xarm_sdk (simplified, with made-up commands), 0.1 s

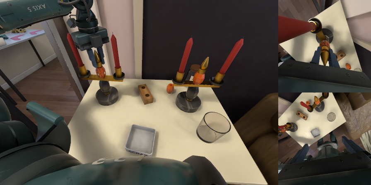R 351 -34 492, 0 0 -100, 0 -100 0, 110. L 409 369 213, 0 0 -100, 94 -33 0, 24. Base. Head 26 45. Camera 103 35 455, 64 31 -70, 43 -90 0
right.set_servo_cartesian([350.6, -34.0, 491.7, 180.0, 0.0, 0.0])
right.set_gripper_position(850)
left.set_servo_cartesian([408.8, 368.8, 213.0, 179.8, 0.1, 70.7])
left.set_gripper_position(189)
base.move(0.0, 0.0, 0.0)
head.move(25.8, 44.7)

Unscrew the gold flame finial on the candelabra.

right.set_servo_cartesian([350.7, -34.0, 491.6, 180.0, 0.0, 0.0])
left.set_servo_cartesian([408.0, 368.4, 214.0, 179.8, 0.1, 59.2])
left.set_gripper_position(267)
base.move(-0.2, 0.0, 0.0)
